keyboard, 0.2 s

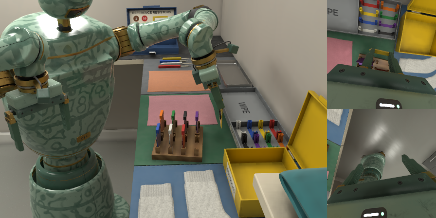R -290 410 675, 0 100 0, -69 0 -72, 110. L 156 433 884, 35 93 -2, -6 1 -100, 39. Base. Camera 595, -1 46 89, 100 2 0

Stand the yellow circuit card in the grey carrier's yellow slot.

L> d43 w19 q2 x10
